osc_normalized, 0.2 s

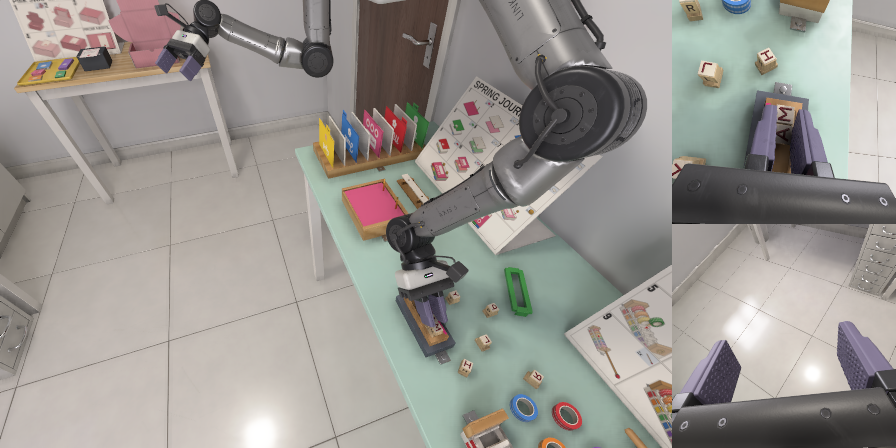R 446 -296 1081, 76 42 -50, 48 -88 -1, 94. L 181 557 843, 12 75 -65, 99 -16 0, 17. Base. Camera 487 732 1431, -32 -61 -73, -88 47 -1

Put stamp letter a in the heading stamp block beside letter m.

[0.000, 0.000, 0.000, 0.000, 0.000, 0.000, -1.00, -0.001, 0.000, -0.002, 0.000, 0.000, 0.000, 0.39, 0.000, 0.000, 0.000]
